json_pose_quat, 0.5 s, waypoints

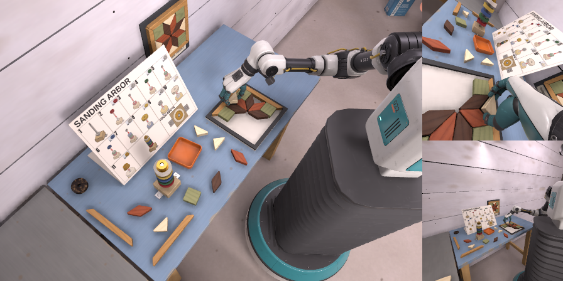R 420 -333 52, 0 0 -100, 90 43 0, 37, tips 15 20 124, 24 71 125, 6 72 126, -10 41 62, -21 39 56. Base. Camera 514 406 1051, -1 -48 -88, -100 -3 3
{"arm": {"position": [0.420, -0.333, 0.052], "rotation": [0.000, -0.532, -0.847, 0.001], "gripper": 0.037, "thumb": [0.015, 0.020, 0.124], "index": [0.024, 0.071, 0.125], "middle": [0.006, 0.072, 0.126], "ring": [-0.010, 0.041, 0.062], "little": [-0.021, 0.039, 0.056]}, "base": [0.000, 0.000, 0.000]}

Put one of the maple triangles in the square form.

{"arm": {"position": [0.420, -0.332, 0.041], "rotation": [0.000, -0.536, -0.844, 0.001], "index": [0.024, 0.074, 0.125], "middle": [0.006, 0.074, 0.125], "ring": [-0.010, 0.041, 0.064], "little": [-0.021, 0.039, 0.058]}, "base": [0.000, 0.000, 0.001]}
